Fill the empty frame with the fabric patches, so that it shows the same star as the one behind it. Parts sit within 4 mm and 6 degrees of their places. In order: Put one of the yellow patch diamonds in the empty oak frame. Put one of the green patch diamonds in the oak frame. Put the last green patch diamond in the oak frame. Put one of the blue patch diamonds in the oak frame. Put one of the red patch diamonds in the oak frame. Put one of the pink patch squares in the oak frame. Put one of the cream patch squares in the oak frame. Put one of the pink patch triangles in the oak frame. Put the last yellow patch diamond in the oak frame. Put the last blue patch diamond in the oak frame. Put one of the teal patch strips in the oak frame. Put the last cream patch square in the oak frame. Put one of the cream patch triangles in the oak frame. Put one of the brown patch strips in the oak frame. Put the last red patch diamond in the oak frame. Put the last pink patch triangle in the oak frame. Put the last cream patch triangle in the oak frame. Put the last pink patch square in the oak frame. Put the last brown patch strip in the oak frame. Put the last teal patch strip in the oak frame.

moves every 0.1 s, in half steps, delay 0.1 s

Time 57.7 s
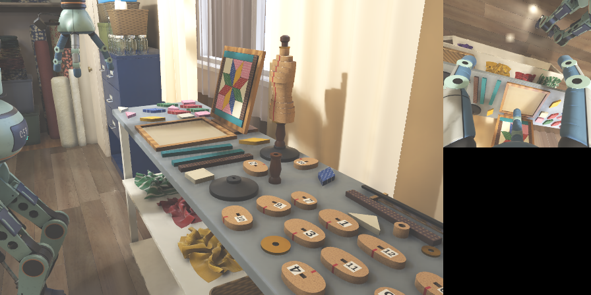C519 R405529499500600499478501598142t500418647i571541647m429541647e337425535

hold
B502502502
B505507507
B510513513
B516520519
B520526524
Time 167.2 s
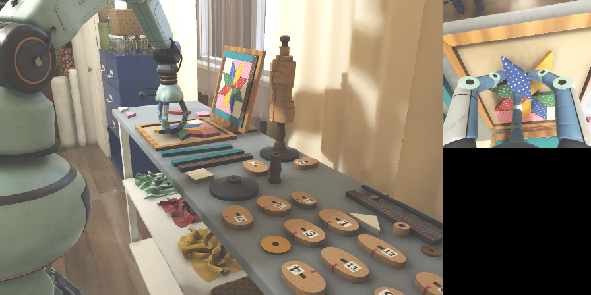C519 R456586555501600501519499598045t500469646i527515647m475515647e437467491

R500506500
R500506500498500500500
R502504502
R502502502
R504502502
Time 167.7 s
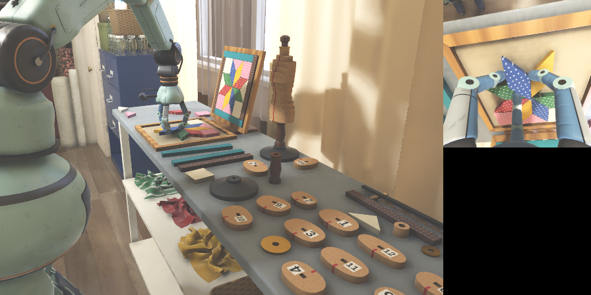C519 R456587555500600500520500598045t500469646i527515647m475515647e437468492

Rt500501500i497499499m502499500
R502500502i499500500m501500500
Rt500499500i501501500m499501500
Rt500497500i503502500m497502500
Rt500494500i505502500m496503500
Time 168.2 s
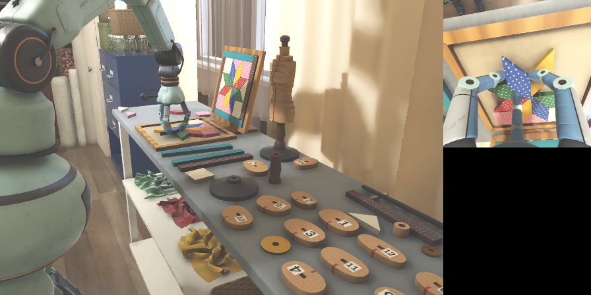C519 R457587555500600500520500598046t500469647i527516647m474515647e438469492

Rt500496500i504502500m495503500
hold
Rt500499500i501501500
hold
hold
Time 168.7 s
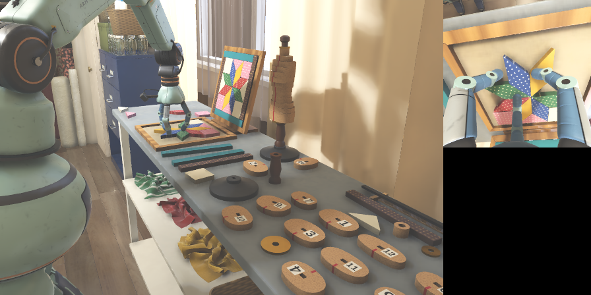C519 R457587555500600500520500598057t500464647i532518647m469518647e438469492

R502490496
R503478486t500494500i505503500m495503500
R513474460t500489500i509506500m491505500
R522478433
R529482411
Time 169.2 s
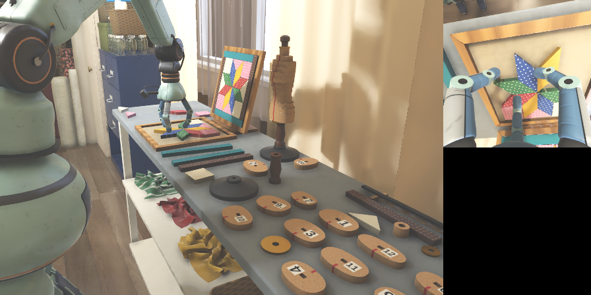C519 R459583549501600500520500598070t500457647i537521647m463521647e438464489

R534488395
R536494389i501500500
R534498391
R534500391
R536500391
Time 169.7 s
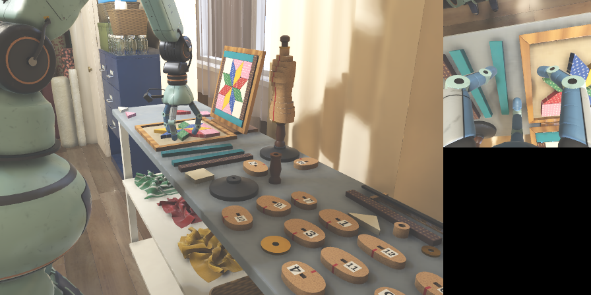C519 R468581520500600500519500598078t500453647i541523647m460523647e444450474

R536500393
R534500391
R536502389
R534504393
R532508397
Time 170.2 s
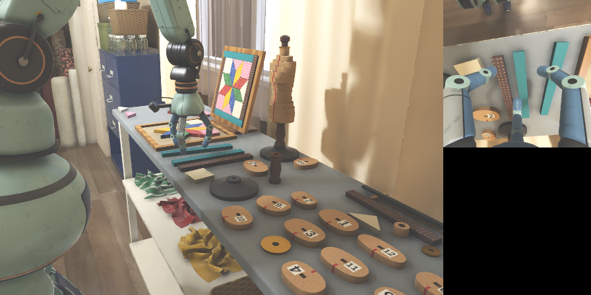C519 R477581490500600500519500598078t500453647i541523647m460523647e450443459

R531510407
R525512423
R520512439
R513508462
R507506476
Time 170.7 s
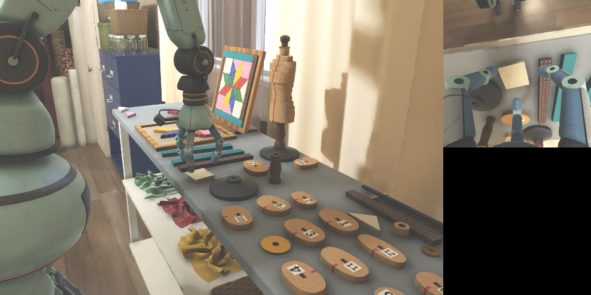C519 R484584468500600500519500598078t500453647i541523647m460523647e456441449

hold
R502500498
hold
hold
R500508502
R502516504
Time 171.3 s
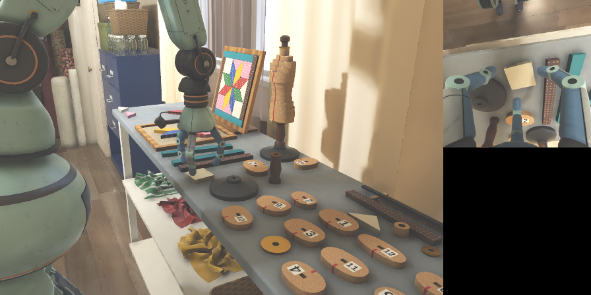C519 R485585466500600499519501598078t500453647i541523647m460523647e457441448

R502526504
R500530502i499500500m501500500
R500524502t500503500i497498500m503498500
R500514500t500504500
R500508500t500503500i497498500m503498500
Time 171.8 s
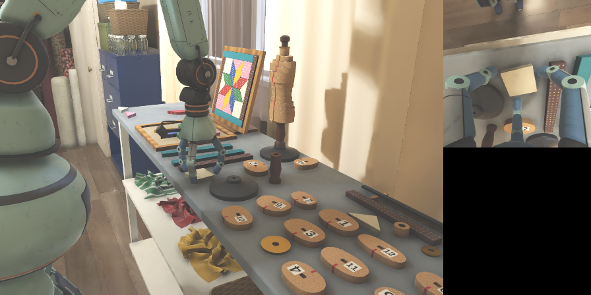C519 R485591467500600499519501598077t500453647i540523647m460523647e461446451

Rt500501500i499500500m501500500
Rt500501500
Rt500505500i496498500m503498500
Rt500503499i497498499m503498499
Rt500504500i497498500m503498500
Ri497498499m503498499
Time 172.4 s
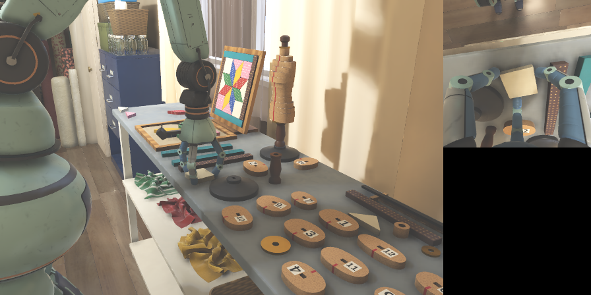C519 R485592467500600499519500598067t500459646i536521647m464521647e462447451

R500496500
R500484500
R498472500
R498468500t500502499i498499500
R500472500
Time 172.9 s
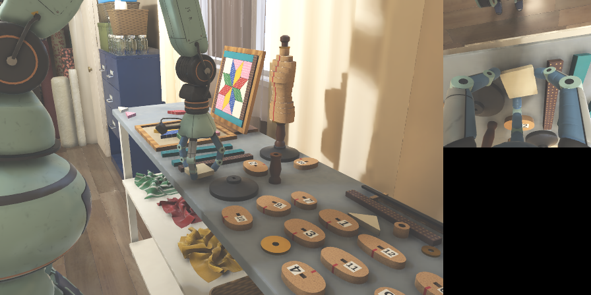C519 R485588467501600499519500598066t500459647i535520646m465520646e460444450

R500484500
hold
hold
R498498510
R491494524
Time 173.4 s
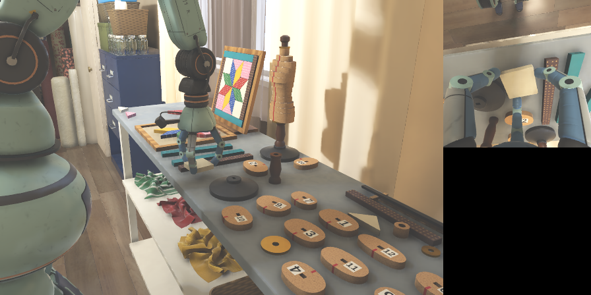C519 R485585467500600499519501598066t500459646i536521646m465520646e457442448

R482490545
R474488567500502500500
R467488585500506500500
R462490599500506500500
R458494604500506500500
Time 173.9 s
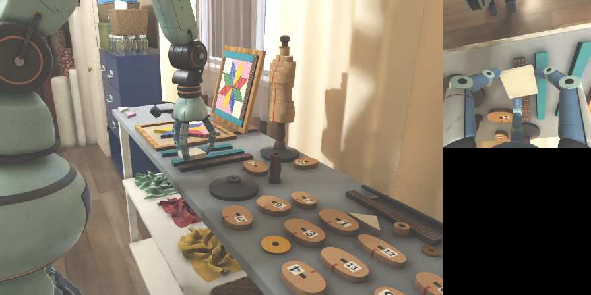C519 R478582484501600499522501598066t500459646i536521647m465520646e452441455

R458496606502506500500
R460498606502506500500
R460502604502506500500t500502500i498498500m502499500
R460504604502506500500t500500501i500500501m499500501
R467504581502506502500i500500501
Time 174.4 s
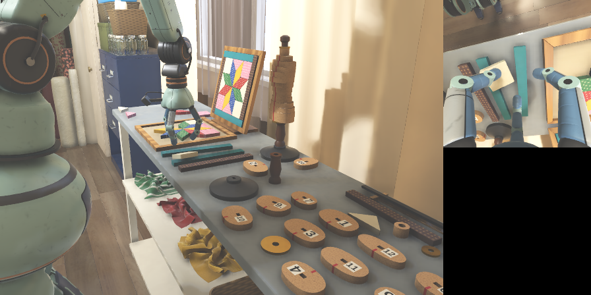C519 R467581513501600499528500596061t500461646i533519646m467519646e445446469

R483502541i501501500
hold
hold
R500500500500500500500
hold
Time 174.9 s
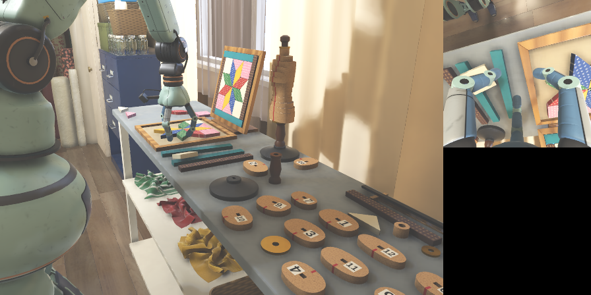C519 R464582521501600500530500595063t500461647i534520647m466519647e443449474

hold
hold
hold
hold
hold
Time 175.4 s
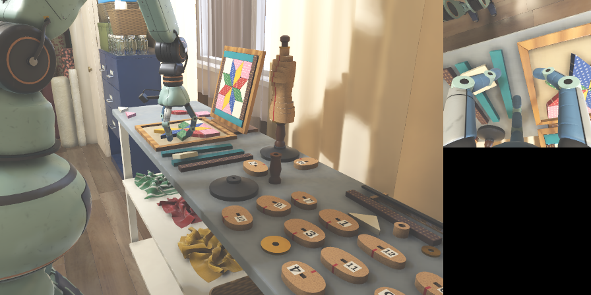C519 R464582522501600499530500595063t500461647i534520647m466519647e443450474

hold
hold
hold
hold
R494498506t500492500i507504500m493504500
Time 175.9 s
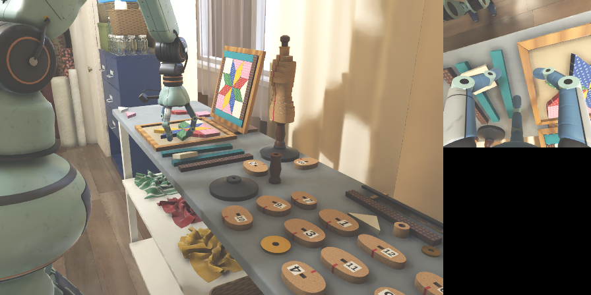C519 R464582522501600499530500595063t500461647i534520647m466519647e443450474

R485494515502500504500
R473492527506498512500
R463492537511496518500
R463492537511496520500m499501500
R467492533509496516500
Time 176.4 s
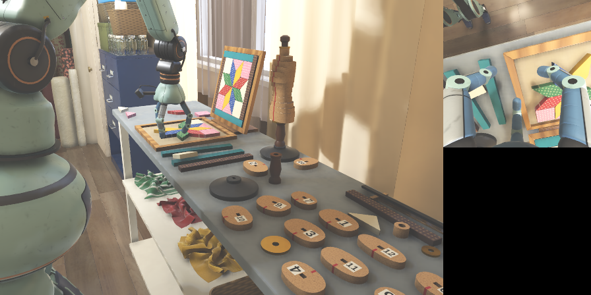C519 R457580528491600505528498596078t500453647i541524647m459523647e442450475

R479494523506498510500
R486496513
R494498506
hold
hold
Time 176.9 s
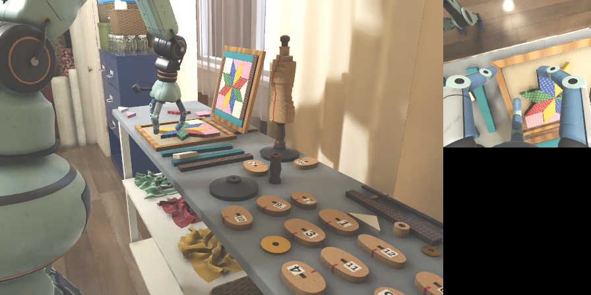C519 R453579533485599508527496596079t500453647i541524647m459523647e441450476

R500500500
Rt500501500i499499500m501500500
R510500506t500503500i497498500m503498500
R524502511498498498500t500501500i499500500m501500500
R545508520494492492500i499500500
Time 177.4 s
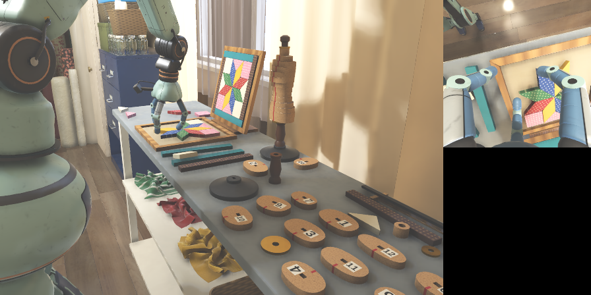C519 R454579534485599508527496596076t500454647i540523647m460523647e441451476

R563512530489486486500
R573516535487480482500
R575520537487480482500
R563524530491484484500
R549524522494488488500
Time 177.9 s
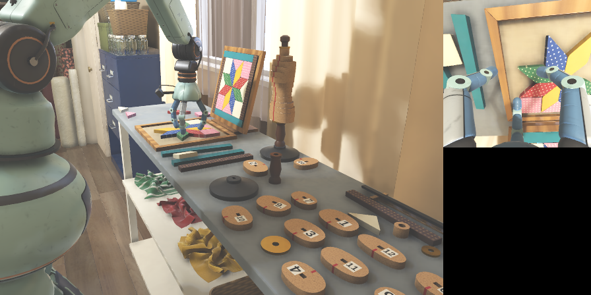C519 R473583542498600496512504599076t500454647i539523647m460523647e446462484

R533518515
R518512509
R508506504
hold
hold
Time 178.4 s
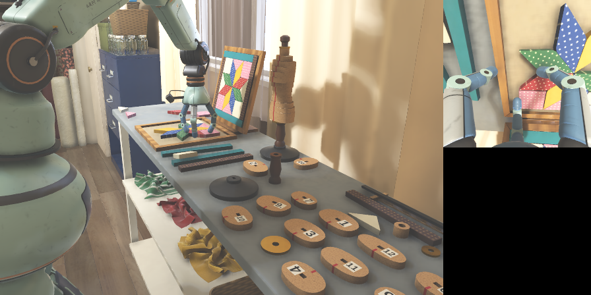C519 R479587545502600494509506599076t500454647i539523647m460523647e448470487

R504488498
R512476492t500506500i495497500m505497500
R533474471502504500500t500512500i490494500m510494500
R556480452504506500500t500512500i490494500m510494500
R572492441506510502500t500513500i490494500m511494500
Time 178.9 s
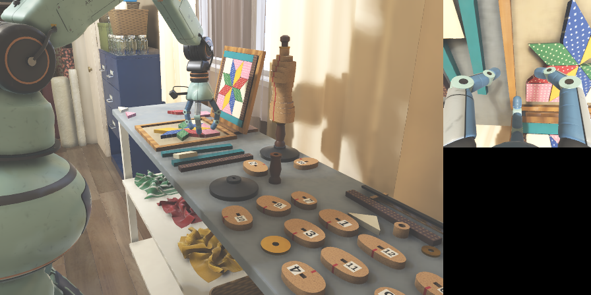C519 R484582540502600495510505599062t500462647i534520647m466520647e450467484

R578502437506512502500t500502499i498499499m502499499
R566510446504510500500t500503499i497498499m504498499
R551516458502508500500t500504500i496497500m504497500
R533516473t500504500i497498500m504498500
R521510485t500504500i497498500m504498500
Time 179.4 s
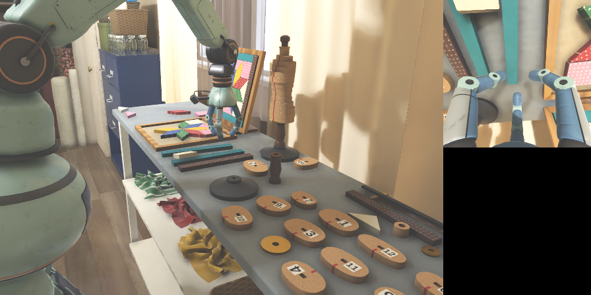C519 R502584526500600499519501598044t500471646i526515646m474515646e459465475

R508504494
Rt500502499i498499499m502498499
Rt500501500i499499500
Rt500502500i498499500m502498500
Rt500502499i497498499m503498499
R502506502t500499501i499500501m500500501
R504516502m499501501
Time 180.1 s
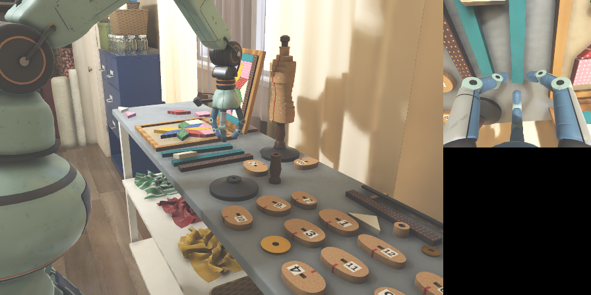C519 R503585525501600499519501598036t500475646i523513646m478512646e461465475

R504526502502498500500t500498501
R502530500t500501500
R500524500t500505498i495497498m505497498
R500516500t500501500i499499500m501500500
Rt500504499i494496498m506497498
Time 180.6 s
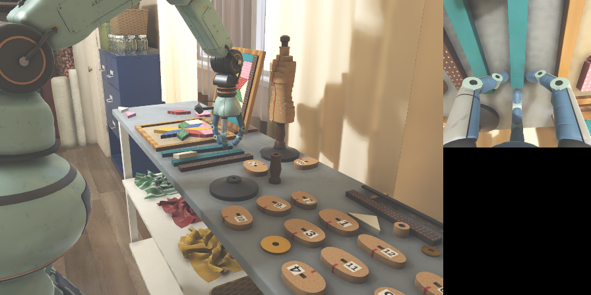C519 R504591525501600500518500598035t500475646i522513647m478513647e463469476

Rt500507497i491494496m509495496
Rt500504501i497498501m502498501
Rt500501500i498499500m502499500
Rt500505498i493496497m506496497
Rt500510495i487493493m512493493
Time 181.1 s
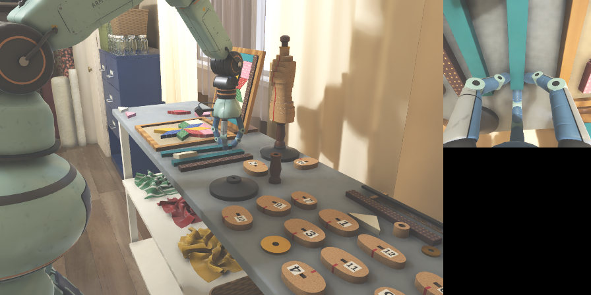C519 R504592525501600500518500598028t500478647i519511647m482511646e463470476

Rt500509496i488493494
R500490500t500511496i487492494m512493494
R500478500
R500466500i487492493m513493494
R500462500t500511495
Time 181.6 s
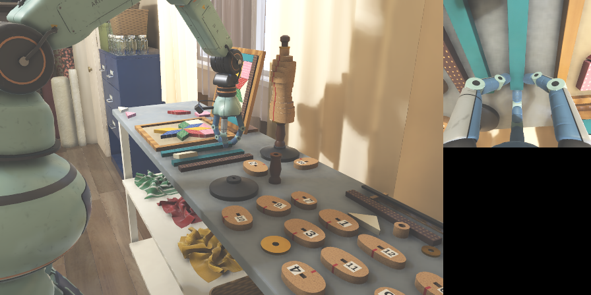C519 R504589525501600500518500598024t500479646i517510646m483510645e462468476

R500466500i486491492
R498480500
R500490500
hold
R500500500
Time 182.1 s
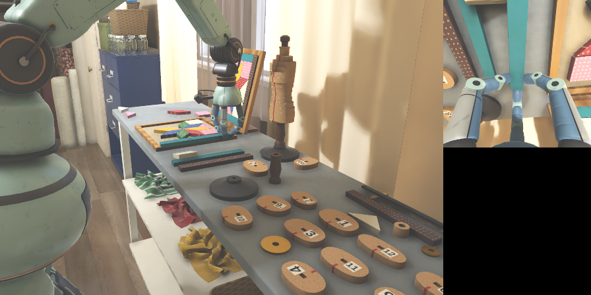C519 R504582525501600500518500598024t500479646i517510645m484510645e461464474

hold
R500500502
R498498512500504500500
R497498522500508500500
R497498528500518500500
R497496530500530500500
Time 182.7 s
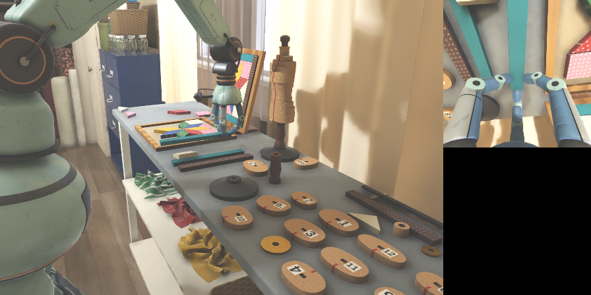C519 R503582528501600500523500597024t500479646i517510645m484510645e460465475

R497496530500538502500
R497498530500542502500
R497498530500544500500
R495498530500544500500
R495498530502546502500
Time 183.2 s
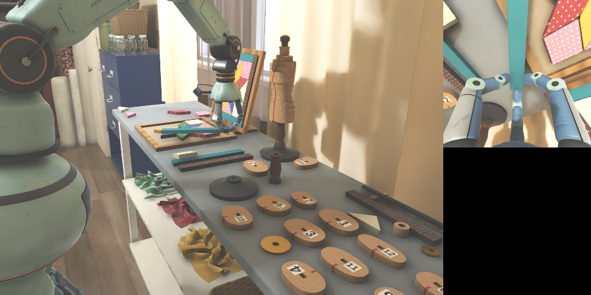C519 R503581537500600500558500582024t500479646i517510645m484510645e459469479

R497498530502544502500
R497500530500544500500
R497502530500546500500
R497502530502546500500
R497504528502544500500
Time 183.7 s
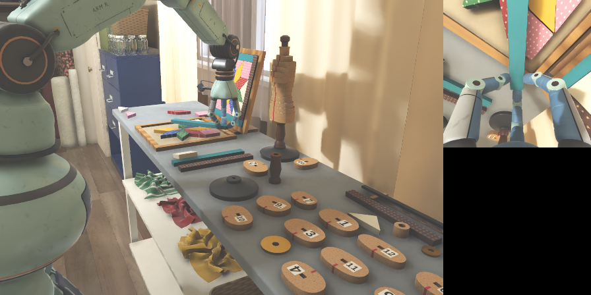C519 R502581545499600501587500550024t500479646i517510645m484510645e459475483

R497504528502544500500i487490492
R497508528500544500500
R497508528500544500500
R497508528502540500500
R497508528502532500500
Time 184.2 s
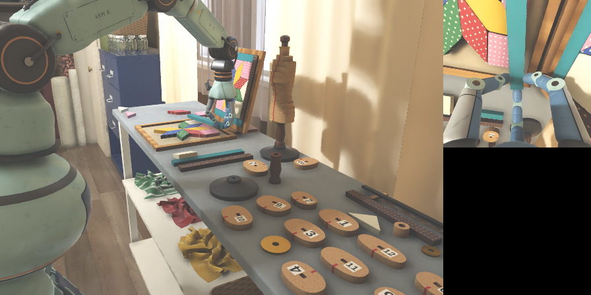C519 R501583553500600502600500510024t500479646i517509645m484510645e458481487

R497512528500522500500
R497512526500512500500
R497510520
R498504510
R500500504502500500500t500512495m511493495
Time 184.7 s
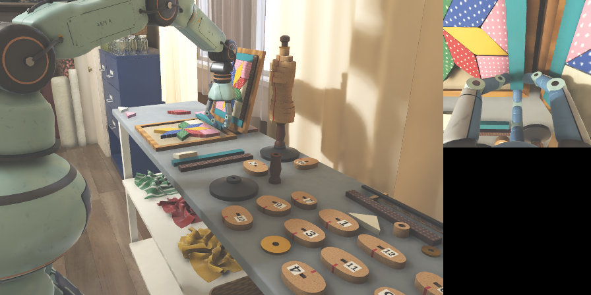C519 R500586560500600502600500495024t500479646i517509645m484510645e457489490

hold
hold
R502504498500502500500
R502506496500504500500
R502510498
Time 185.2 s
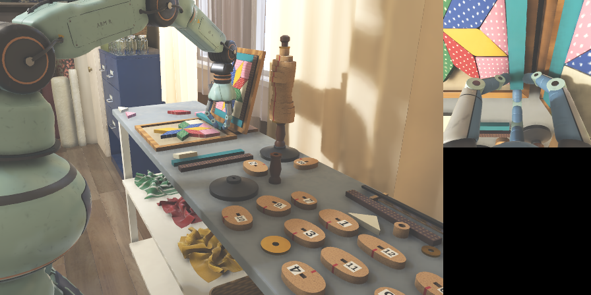C519 R500586559500600503600500494024t500479646i517509645m484509645e457489490

R500508500
R498506498498500500500
R496502498
R498500500496500498500
R498500502492500496500t500509496i489493494m509495496
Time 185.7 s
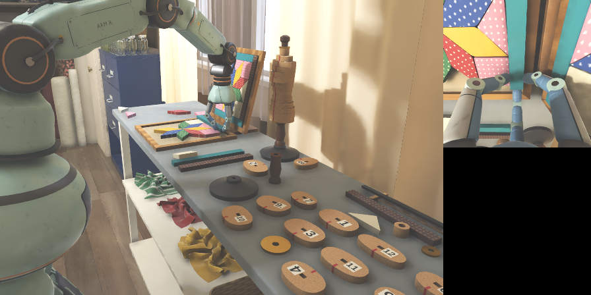C519 R500588559500600501600500493024t500479646i517509645m484509645e457490491

R498500502494500496500t500503499i496497499m503498499
Rt500499500i501500500m499500500
Rt500497500i503501500m497502500
Rt500495500i504502500m496503500
Rt500493500i507504500m492504501
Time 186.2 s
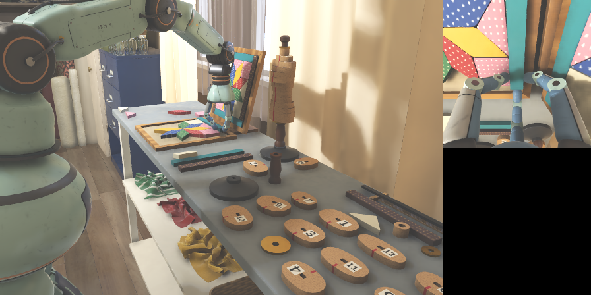C519 R500587559502600498600497494029t500476646i519511646m482511645e456492492

hold
hold
Rt500499500
Rm499501500
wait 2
R498490494
